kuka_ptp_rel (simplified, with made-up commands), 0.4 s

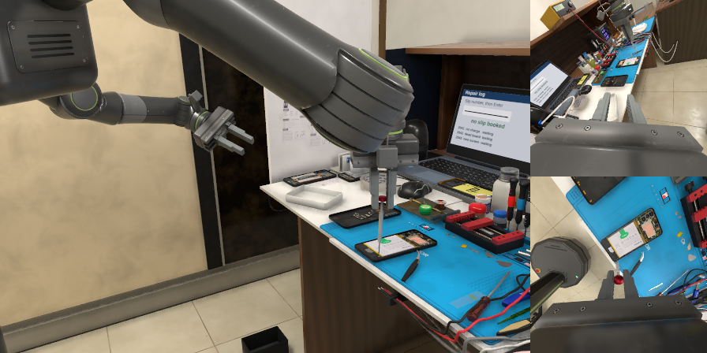R joints -6 57 96 57 -88 168, 366 -530 122, -1 0 -100, 28 -96 0, 15. L joints 48 -13 32 66 -76 -132, 563 -173 169, -18 -91 -37, -77 37 -53, 30. Torso joints 829. Camera -392 -607 428, 88 35 -31, 35 -93 -7

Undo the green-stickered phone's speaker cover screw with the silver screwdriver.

R: PTP_REL {A1 0.12, A2 -0.84, A3 -0.68, A4 -0.81, A5 0.19, A6 -0.58}
R: GRIP(0.0)
